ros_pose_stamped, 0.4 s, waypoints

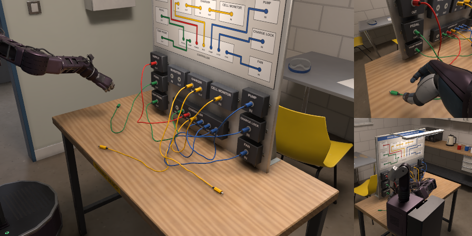R 501 -351 951, 44 50 -75, 54 -81 -22, 15, tips 13 20 105, 13 59 106, 6 36 62, -8 34 55, -18 33 50. Base. Camera -304 -1744 1568, 60 66 -45, 74 -67 0
pose: {position: {x: 0.5006, y: -0.3507, z: 0.9515}, orientation: {x: -0.904, y: -0.235, z: -0.296, w: 0.197}}
gripper: {position: 0.0154}
thumb: {thumb_x: 0.0127, thumb_y: 0.0197, thumb_z: 0.1045}
index: {index_x: 0.0128, index_y: 0.0590, index_z: 0.1056}
middle: {middle_x: 0.0055, middle_y: 0.0364, middle_z: 0.0625}
ring: {ring_x: -0.0084, ring_y: 0.0341, ring_z: 0.0555}
little: {little_x: -0.0175, little_y: 0.0327, little_z: 0.0499}
base: {forward: 0.0000, left: 0.0000, turn_left: 0.000}

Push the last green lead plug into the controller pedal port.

pose: {position: {x: 0.5374, y: -0.3357, z: 0.8518}, orientation: {x: -0.892, y: -0.290, z: -0.313, w: 0.152}}
gripper: {position: 0.0156}
thumb: {thumb_x: 0.0129, thumb_y: 0.0191, thumb_z: 0.1045}
index: {index_x: 0.0127, index_y: 0.0591, index_z: 0.1054}
middle: {middle_x: 0.0052, middle_y: 0.0365, middle_z: 0.0623}
ring: {ring_x: -0.0085, ring_y: 0.0342, ring_z: 0.0552}
little: {little_x: -0.0177, little_y: 0.0328, little_z: 0.0497}
base: {forward: 0.0002, left: 0.0000, turn_left: 0.000}
